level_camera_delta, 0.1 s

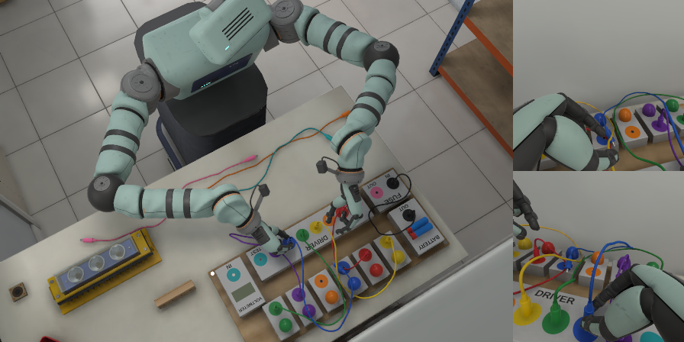R 63 1269 346, 58 79 18, 34 -3 -94, 2, tips 13 28 104, 14 49 106, 5 38 55. L 170 1194 365, -48 78 -41, -64 0 77, 11, tips 13 -23 104, 13 -56 105, 5 -37 62. Base. Camera 2180, -1 92 39, 100 1 0

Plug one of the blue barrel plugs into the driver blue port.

R499504500500500500498t501505499i501495498m500500500 L500500500500500500499t500499500i500500500m500501501
